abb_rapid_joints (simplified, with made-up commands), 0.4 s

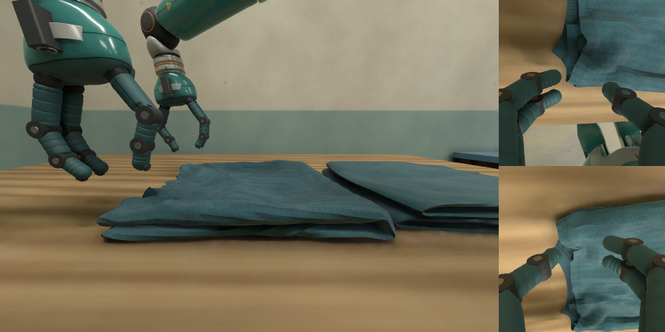R joints 144 33 -113 61 -56 85 -21, 602 -48 87, -5 -14 -99, -36 -92 15, 42, tips 0 -30 145, 12 29 146, -12 29 146. L joints 120 56 -68 118 -77 87 -21, 412 38 83, -5 -13 -99, -36 -92 14, 42, tips 0 30 146, 12 -29 146, -12 -29 146. Torso joints 323. Base. Head -22 12. Camera 174 -35 117, 91 -37 -21, -37 -93 0
T_ROB_R: MoveAbsJ [143.9,33.2,-112.8,61.5,-55.8,84.6,-20.5], v10, fine, tool0;
T_ROB_R: g_MoveTo 42.2;
T_ROB_R: Set_thumb [0.0,-30.1,145.5];
T_ROB_R: Set_index [11.5,29.3,146.4];
T_ROB_R: Set_middle [-11.5,29.2,146.5];
T_ROB_L: MoveAbsJ [119.8,55.9,-68.2,118.0,-77.0,87.1,-21.3], v10, fine, tool0;
T_ROB_L: g_MoveTo 41.6;
T_ROB_L: Set_thumb [0.0,29.8,145.7];
T_ROB_L: Set_index [11.5,-28.7,146.2];
T_ROB_L: Set_middle [-11.5,-28.9,146.3];
Set_torso [322.9];
Set_base [0.0,0.0,0.0];
Set_head [-21.9,12.0];

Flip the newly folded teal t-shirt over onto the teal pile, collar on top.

T_ROB_R: MoveAbsJ [143.1,32.0,-112.9,61.2,-56.2,84.1,-19.8], v40, fine, tool0;
T_ROB_R: g_MoveTo 42.5;
T_ROB_R: Set_thumb [0.0,-30.6,145.6];
T_ROB_R: Set_index [11.5,29.6,147.0];
T_ROB_R: Set_middle [-11.5,28.7,147.0];
T_ROB_L: MoveAbsJ [118.4,56.0,-68.6,117.3,-78.2,86.2,-22.6], v30, fine, tool0;
T_ROB_L: g_MoveTo 41.8;
T_ROB_L: Set_index [11.5,-29.1,146.2];
T_ROB_L: Set_middle [-11.5,-29.3,146.3];
Set_base [0.0,-0.2,0.0];
Set_head [-21.8,12.0];
